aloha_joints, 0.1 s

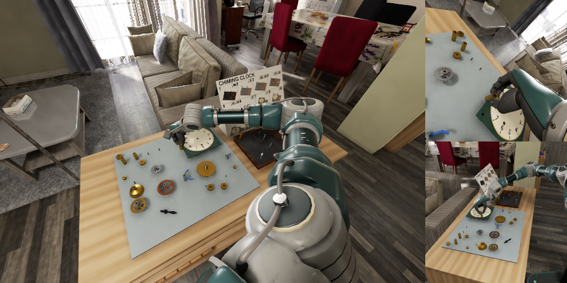R joints 52 73 -67 104 51 -50 44, 544 -341 103, -1 0 -100, 100 -5 -1, 8, tips 15 35 124, 24 57 125, 6 58 125, -10 41 58, -22 41 53. Torso joints 659. Base. Head -49 47. Camera 105 -65 649, 45 -51 -74, -75 -66 0
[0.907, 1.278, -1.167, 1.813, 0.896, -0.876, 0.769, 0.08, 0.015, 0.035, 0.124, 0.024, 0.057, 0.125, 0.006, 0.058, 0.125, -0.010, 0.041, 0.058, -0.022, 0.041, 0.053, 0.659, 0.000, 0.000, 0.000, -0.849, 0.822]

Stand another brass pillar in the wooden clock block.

[0.881, 1.404, -1.148, 1.839, 0.951, -0.840, 0.776, 0.00, 0.016, 0.042, 0.122, 0.023, 0.054, 0.124, 0.006, 0.055, 0.124, -0.011, 0.042, 0.058, -0.021, 0.041, 0.053, 0.659, 0.000, 0.000, 0.000, -0.847, 0.822]
